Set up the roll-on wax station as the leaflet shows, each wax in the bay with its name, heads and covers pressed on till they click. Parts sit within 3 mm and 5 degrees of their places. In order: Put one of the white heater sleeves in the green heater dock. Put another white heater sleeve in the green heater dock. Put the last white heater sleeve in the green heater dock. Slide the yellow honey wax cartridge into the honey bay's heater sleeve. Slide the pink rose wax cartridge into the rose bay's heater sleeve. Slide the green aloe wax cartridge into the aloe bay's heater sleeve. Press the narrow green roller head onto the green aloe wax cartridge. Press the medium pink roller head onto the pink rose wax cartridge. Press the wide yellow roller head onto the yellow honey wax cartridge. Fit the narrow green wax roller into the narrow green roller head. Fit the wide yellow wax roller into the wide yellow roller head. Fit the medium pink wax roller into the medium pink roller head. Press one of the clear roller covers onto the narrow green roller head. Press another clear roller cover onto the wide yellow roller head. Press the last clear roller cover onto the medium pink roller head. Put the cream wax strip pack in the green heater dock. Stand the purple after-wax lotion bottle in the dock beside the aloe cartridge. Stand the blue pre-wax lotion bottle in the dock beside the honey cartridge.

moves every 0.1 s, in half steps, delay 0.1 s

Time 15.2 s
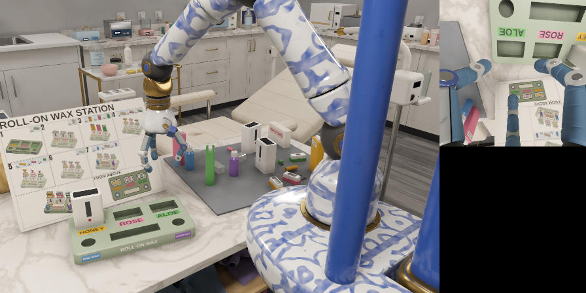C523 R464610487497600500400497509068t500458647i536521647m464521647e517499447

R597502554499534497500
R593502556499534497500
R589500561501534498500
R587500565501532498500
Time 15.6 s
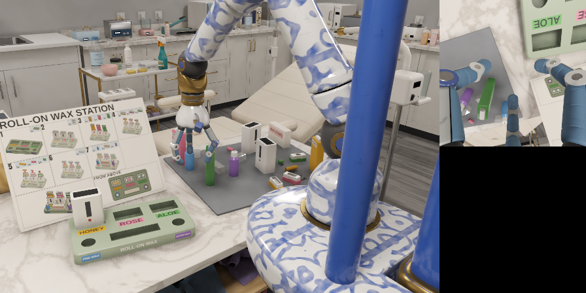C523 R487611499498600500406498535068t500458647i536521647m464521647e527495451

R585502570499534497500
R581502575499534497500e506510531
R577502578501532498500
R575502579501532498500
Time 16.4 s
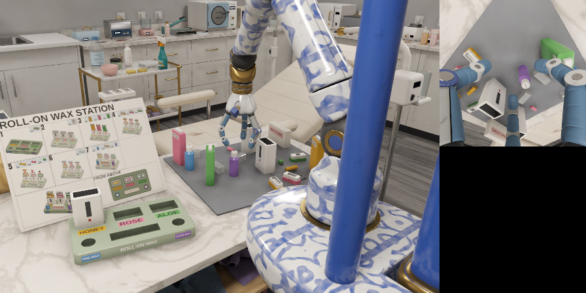C523 R520611531500600500434500575068t500458647i536521647m464521647e532502468

R575506579503532499500
R573512578503532499500
R568518574501532498500
R550526555500522500500
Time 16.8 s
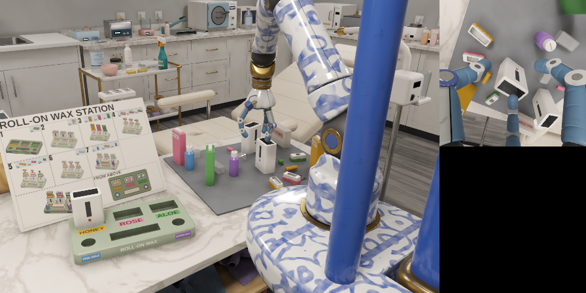C523 R534613546500600500451500587068t500458647i536521647m464521647e535507477

R529532533502512501500
R512522512502506501500
R503508503
hold
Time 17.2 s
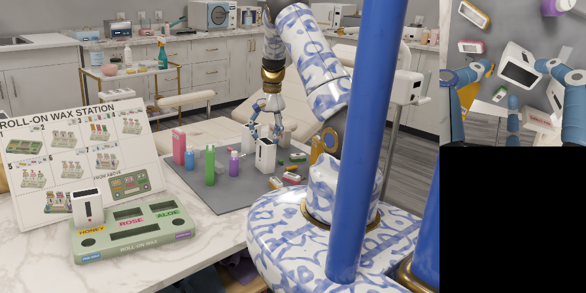C523 R542618554500600499461501592068t500458647i536521647m464521647e537514485

hold
hold
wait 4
R498514499t500505500i496497500m504497500
R497528501
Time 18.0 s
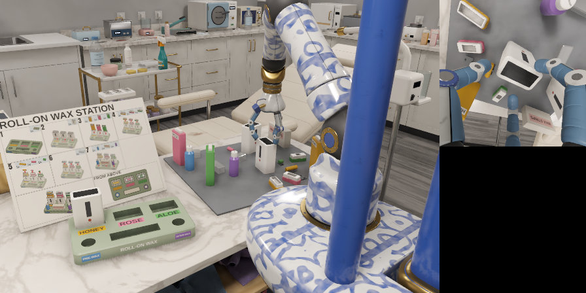C523 R542618554500600500461500592068t500458647i536521647m464521647e537514485

R499534502t500505500i496497500m504497500
R500530500t500505500i495497500m505497500
R500518500t500505500i495497500m505497500
Rt500505500i495497500m505497500
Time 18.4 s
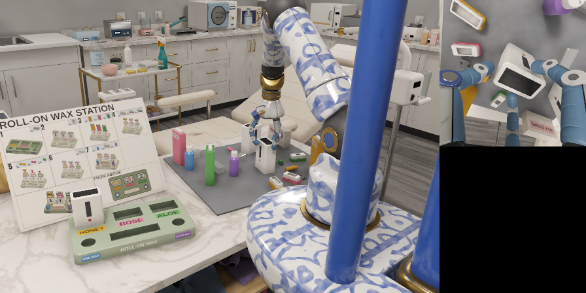C523 R541624554500600500461500592057t500464647i532518647m468518647e536517487

Rt500505500i495497500m505497500
Rt500505500i495497500m502499500
Rt500501499i498499499
Rt500506498i491495497m509495497
Rt500512495i484491493m517490493
R498498499t500516494i479489491m522488490e491500496
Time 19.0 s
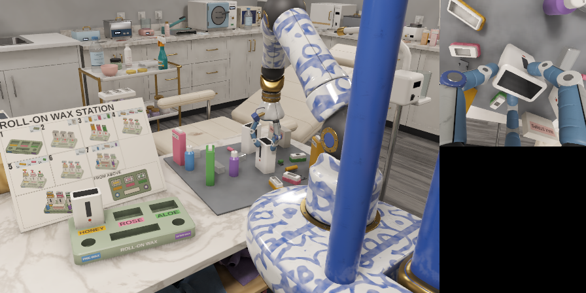C523 R541625554500600500461500592046t500470646i527515647m472516647e536517487

R498486499m521489491
R500474500
R502462501t500514495
R500458500500502500500
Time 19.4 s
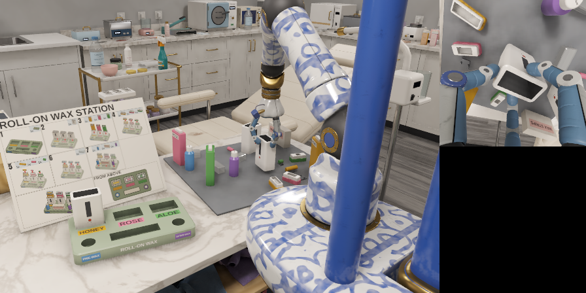C523 R541621554500600500461500592044t500471646i527515646m473515646e536515486

R500470500
hold
hold
R500498500
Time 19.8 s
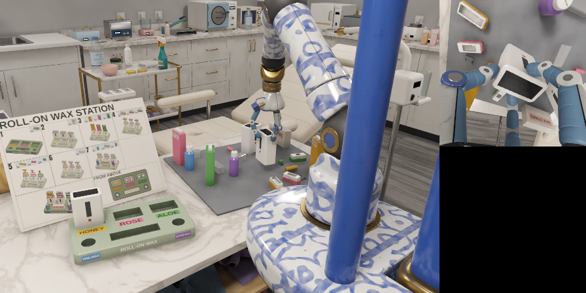C523 R541617554500600500462500592044t500471646i527515646m473515646e536514484

R501494498
R499472497500498500500
R494450489500496500500
R483438464500488500500
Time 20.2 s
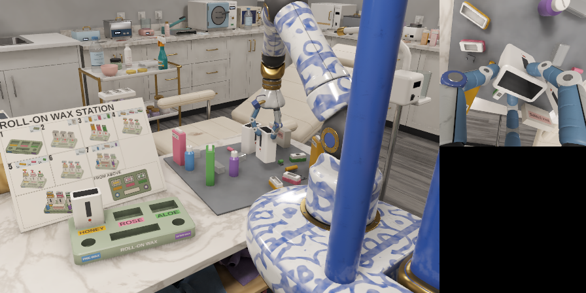C523 R541612553500600500461500592044t500471646i527515646m473515646e536511482

R470442439500478500500
R457458418500470500500
R453478407500466500500
R453494403498464499500
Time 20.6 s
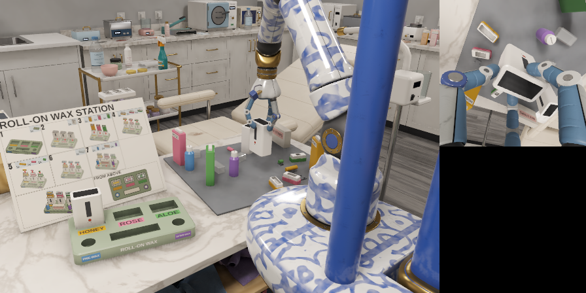C523 R533603538500600501444499583044t500471646i527515646m473515646e537499468

R452502400498464499500
R450504401498464499500
R451504404498466499500
R451504404497464501500
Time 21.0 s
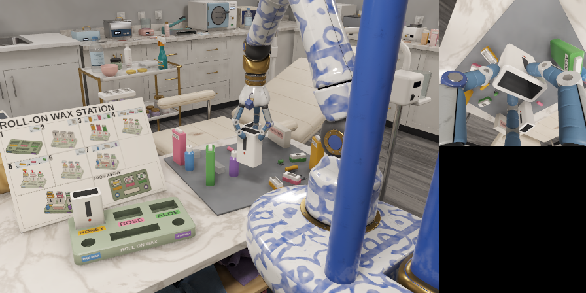C523 R522604517500600501424500565044t500471646i527515646m473515646e539492455

R449504408497464501500
R440504412498464499500
R431504419498464499500
R424504429497462501500
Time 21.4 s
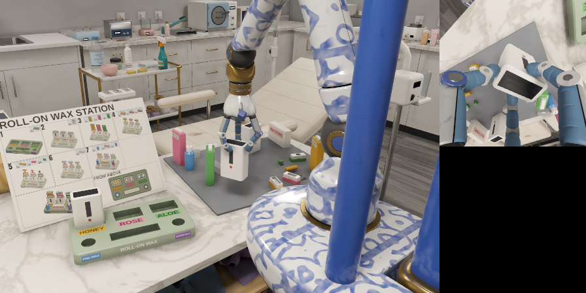C523 R510605499500600500410500543044t500471646i527515646m473515646e540489446

R417504440499462502500
R411504450499462502500
R403504457499464502500e457514494
R399506466497464501500i479491491m521490491
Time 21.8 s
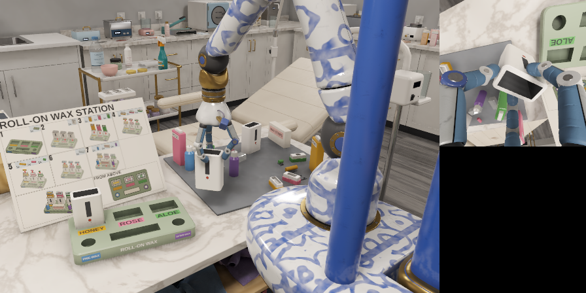C523 R491607488500600500401500517044t500471646i527515646m473515646e533490444

R396506474499464502500
R396504478499464502500
R395504476499464502500
R395506476499464502500
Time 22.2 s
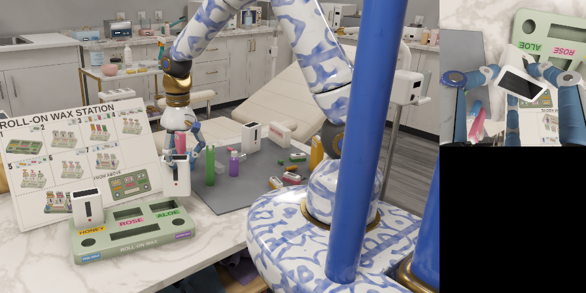C523 R469608482500600499400500491044t500472646i527515646m473515646e522496445

R397510476499464502500
R400514478499466502500
R406520480501470503500
R430528485501478503500
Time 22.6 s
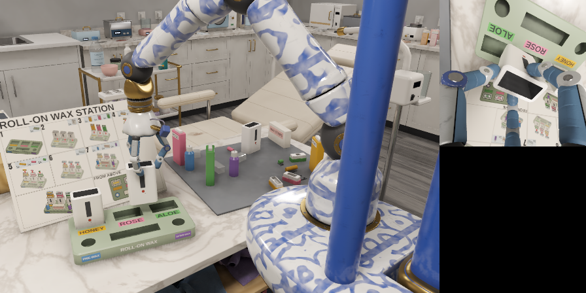C523 R450610478501600499405501469044t500472646i527515646m473515646e512503447

R458532490501486503500
R483522499
R496508500499498502500
hold
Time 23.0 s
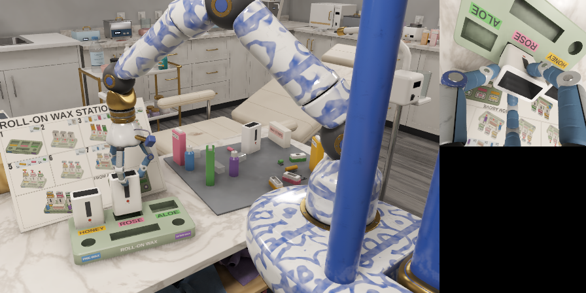C523 R442616476500600499408500460044t500472646i527515646m473515646e505510448

R502498501
hold
hold
R501502503501500503500t500513496m522491491
R502508505
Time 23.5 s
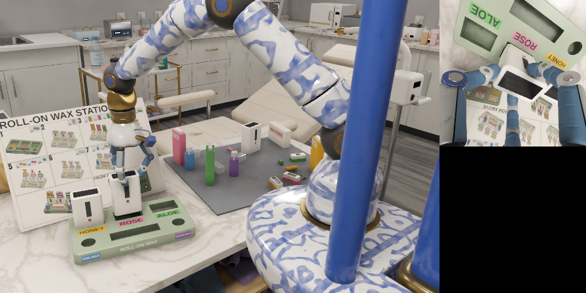C523 R442616476500600499408500460044t500472646i527515646m473515646e505510448

R503514503
R502520501
R500522500
R500522500
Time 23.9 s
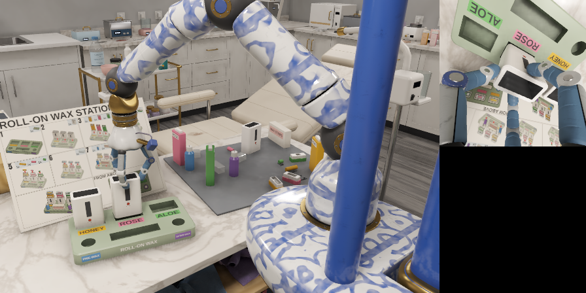C523 R442619477499600500408499460044t500472646i527515646m474516646e504512449

R500522500
R500522500
hold
R500504500
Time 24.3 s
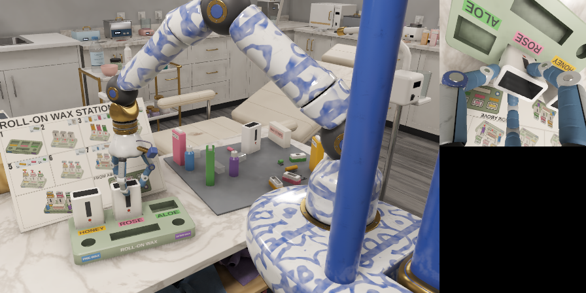C523 R442624477499600500408499460044t500472646i527515646m474516646e502513450

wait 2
Rt500506498i489495496m511495496
Rt500499500i499500500m501500500
Ri501500500m499500500
Rt500498500i501501500m499501500
Rt500498500i501501500m499501500
Rt500497500i502501500m498501500
Rt500491500i507504500m493504500
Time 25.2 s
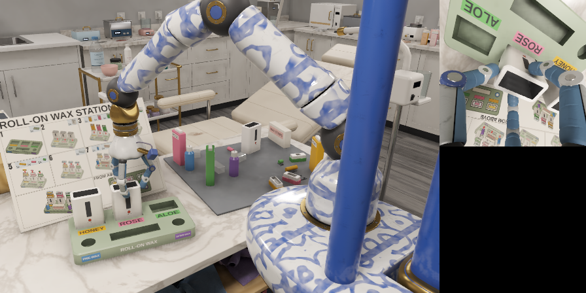C523 R442624477499600500408499460049t500469646i529517647m471517647e502513450

Rt500489500i508505500m492504500
Ri506504500
hold
hold
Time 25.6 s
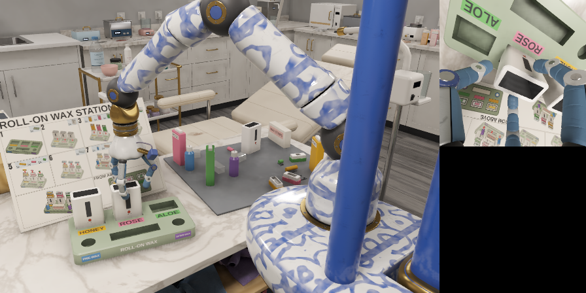C523 R442624477499600500408499460068t500458646i537521647m464521647e502513450

hold
R500490500
R500474500
R500456500
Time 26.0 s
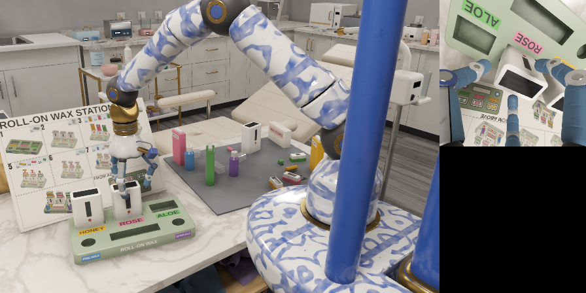C523 R442622477499600500408499460069t500458646i537521647m463521647e503512450

R500442500
R500444500e515478485
R500454500
R500470500
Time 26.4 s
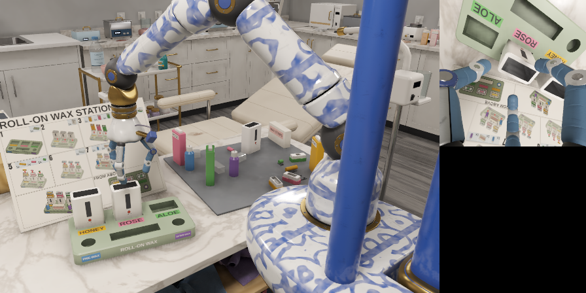C523 R442612477499600500408499460069t500458646i537522647m463521647e506509448

hold
hold
hold
hold
B500498500
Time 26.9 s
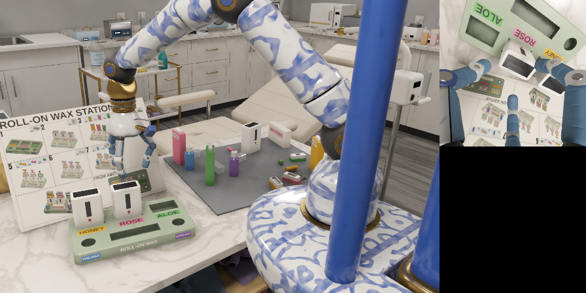C523 R442609477499600500408499460069t500458646i537522647m463521647e507507447

B501490500
B501479500
B501468500
B501458500
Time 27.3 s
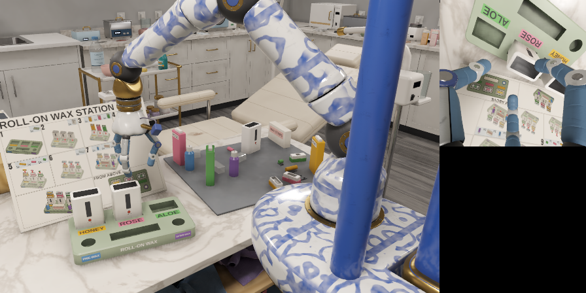C523 R447609481499600500408499460069t500458646i537522647m463521647e510507450

B501450500
B502444500
B502440500
B502439500
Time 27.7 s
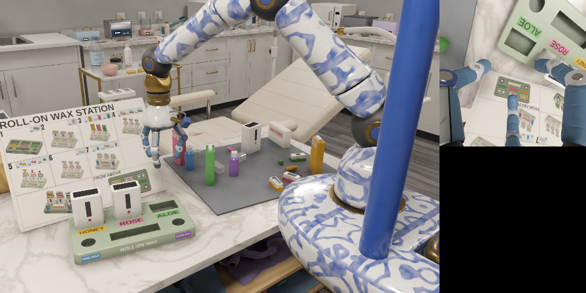C523 R464609494499600500408499460069t500458646i537522647m463521647e526507462

B502439500
B502440500
B501445500
B501452500
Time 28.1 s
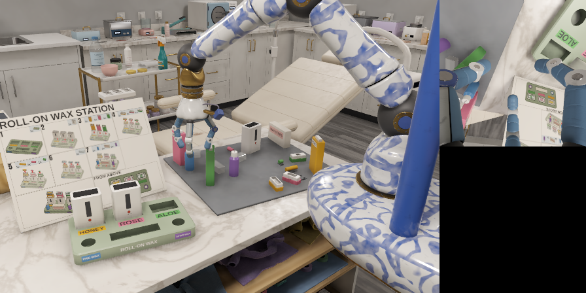C523 R486609512499600500408499460069t500458646i537522647m463521647e551507481

B501461500
B501470500
B501481500
hold
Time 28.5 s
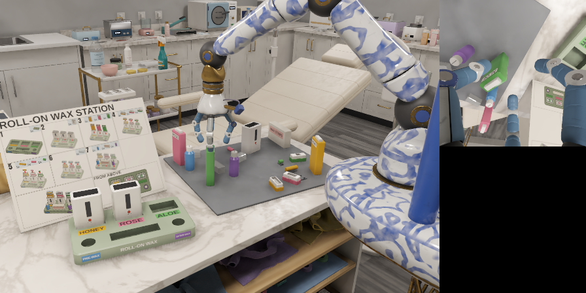C523 R496609519499600499408499460069t500458646i537522647m463521647e560507488

hold
hold
hold
R502500505
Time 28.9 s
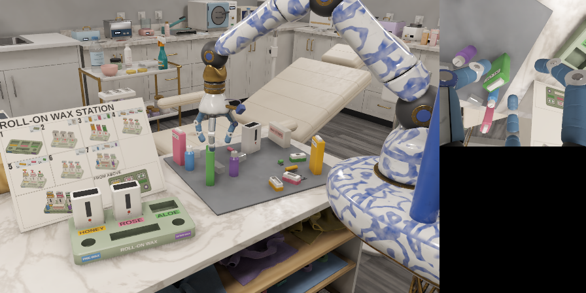C523 R496609520499600500408499460069t500458646i537522647m463521647e561507490

R512500523500496500500
R523502547502494501500
R533502574504490502500
R541502590504488502500
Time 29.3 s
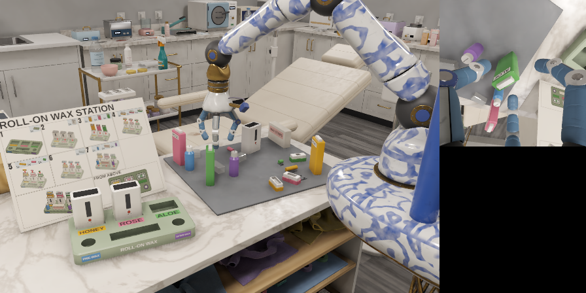C523 R499610526499600500409499458069t500458646i537522647m463521647e562507492

R545502596504486502500
R545502596504486502500
R545504596504488502500
R547504597504488502500
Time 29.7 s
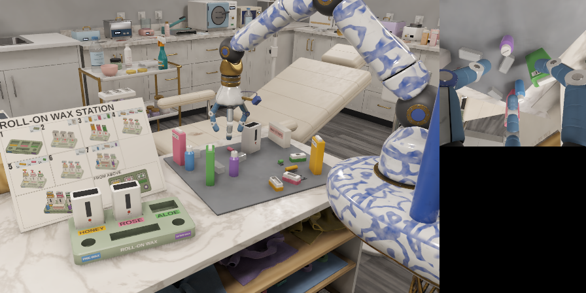C523 R509610547498600503414499449069t500458646i537522647m463521647e566508501

R546502599504486502500
R544502598504486502500
R544504598503488503500
R545504596503488503500
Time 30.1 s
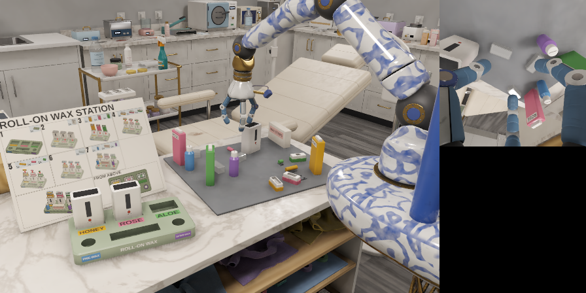C523 R518611567496600504420500440069t500458646i537522647m463521647e571511511

R547504597505486502500
R545506596505486502500
R543512596505488504500
R541520590503488503500
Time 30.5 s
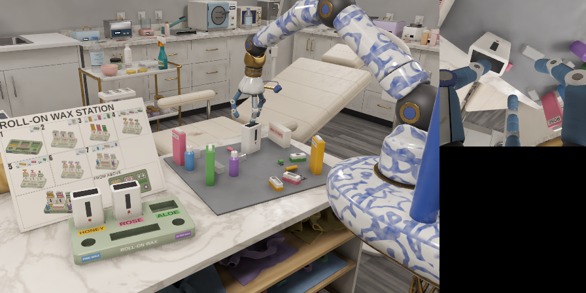C523 R528612588494600506426500433069t500458646i537522647m463521647e576517522

R531528564504492502500
R518534539504496502500
R508522517502498501500
hold
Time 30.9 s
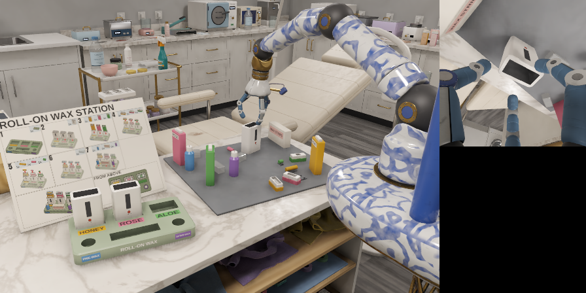C523 R534618600492599507430500429069t500458646i537522647m463521647e579526531

hold
hold
R496516494t500504501i496497500m504497500
R495530491e486506496
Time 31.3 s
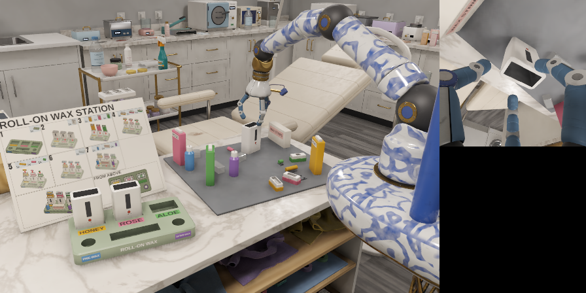C523 R534619600492599507430500429068t500458646i536521647m464521647e579527531

R495536491500502500500t500505500i496497500m504497500e487508494
R498528495t500506500i495497500m505498500
R501518498t500506500i495498500m505498500
Rt500505500i495498500m505498500
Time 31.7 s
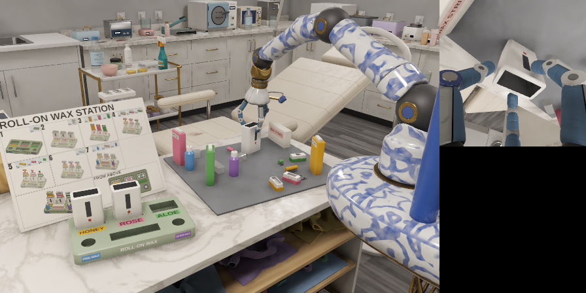C523 R533625598492599507429500429056t500465647i532518647m469518647e577529531

Rt500506500i495497500m505497500
Rt500506500i495497500m505497500
Rt500501499i499499499m501499499
Rt500506498i492495497m509495497
Rt500512495i484491493m516491493
R500498500t500516494i480489491m521488491
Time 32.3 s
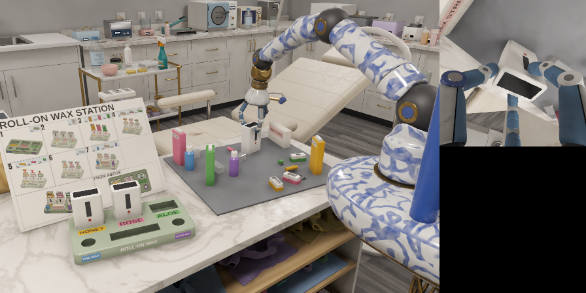C523 R533626599492599507429500429047t500469647i528516646m472516647e577529532

R500486500
R500474500m519489492
R500462500
R500458500
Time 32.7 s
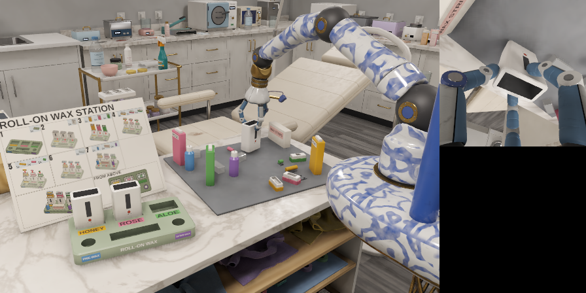C523 R533623599492599508429500429044t500471646i527515646m473515646e577528531

R500470500
hold
hold
hold
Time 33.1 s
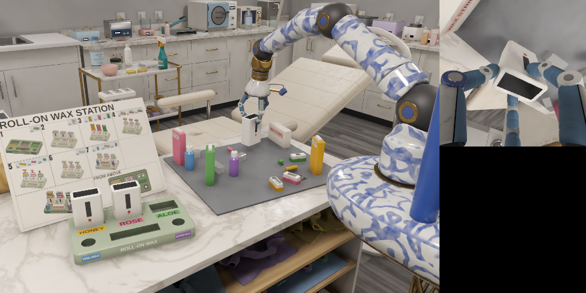C523 R533617599492599507429500429044t500471646i527515646m473515646e578525530

hold
hold
Ri480491492m519490492
hold
R503498499
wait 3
R500472500
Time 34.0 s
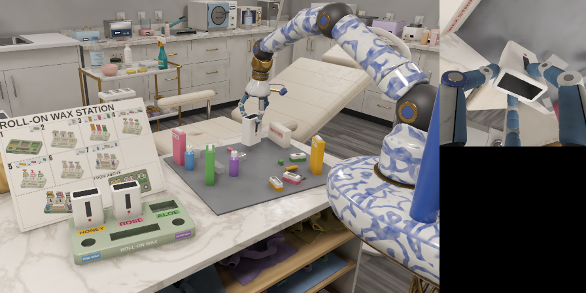C523 R533617598492599507429500429044t500471646i527515646m473515646e578525530

R499444497
R496420483
R493412466500502500500
R488422442500504500500
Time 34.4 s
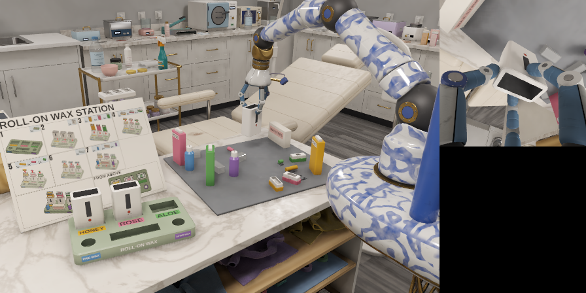C523 R532603595492599508429500430044t500471646i527515646m473515646e580517525

R485442419498506499500
R482468402498506499500
R481488395498506499500
R480502393498508499500
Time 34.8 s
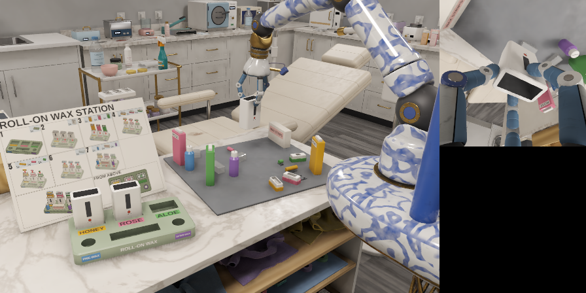C523 R529595579492599508426500433044t500471646i527515646m473515646e581507515

R480508393498508499500
R481510395498506499500
R481510395498506499500
R481510395498506499500
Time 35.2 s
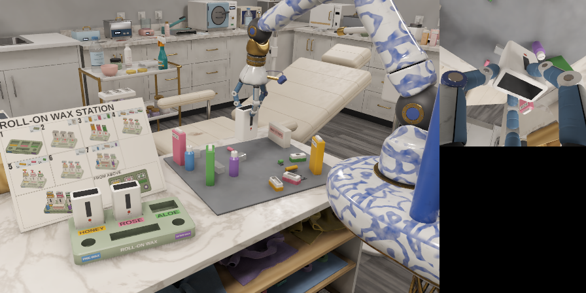C523 R525597557493599509423500437044t500471646i527515646m473515646e582499503

R479510394498508499500i480491492m520491492
R474510395498508499500
R469510397498508499500
R460510402498508499500
